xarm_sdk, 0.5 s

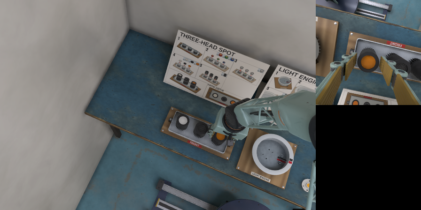R 429 -354 99, 1 0 -100, 100 9 1, 68. Base. Camera 571 40 1412, 12 -30 -95, -92 -40 1
arm.set_servo_cartesian([429.2, -354.5, 98.6, 179.7, -0.1, 95.3])
arm.set_gripper_position(329)
base.move(0.0, 0.0, 0.0)

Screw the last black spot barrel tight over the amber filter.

arm.set_servo_cartesian([429.2, -354.4, 98.5, 179.7, 0.1, 143.1])
arm.set_gripper_position(332)
base.move(-0.1, 0.0, 0.0)
